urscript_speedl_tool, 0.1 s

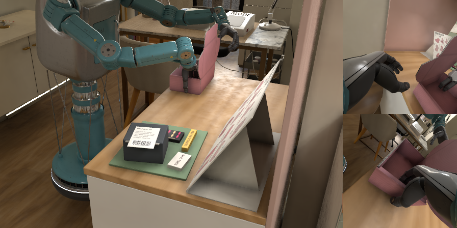R 81 648 1463, -2 100 -5, 44 6 89, 41, tips 15 17 124, 21 72 124, 4 75 124. L 253 542 1705, -41 56 -72, -87 0 49, 40, tips 15 -19 124, 21 -75 126, 4 -74 125. Base. Camera 1486, 0 47 88, 100 -1 0

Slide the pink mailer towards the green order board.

speedl(in_tool([0.000, 0.000, 0.000, 0.00, 0.00, 0.00]), a=5) # right
rq_move(129) # right
set_thumb([0.000, 0.000, 0.000]) # right
set_index([0.000, 0.011, 0.003]) # right
set_middle([0.003, 0.017, 0.003]) # right
speedl(in_tool([0.065, -0.105, 0.102, 0.05, 0.10, 0.05]), a=5) # left
rq_move(147) # left
set_thumb([0.000, 0.000, 0.000]) # left
set_index([0.000, 0.000, 0.000]) # left
set_middle([0.000, 0.000, 0.000]) # left
set_base([0.000, 0.000, 0.00])
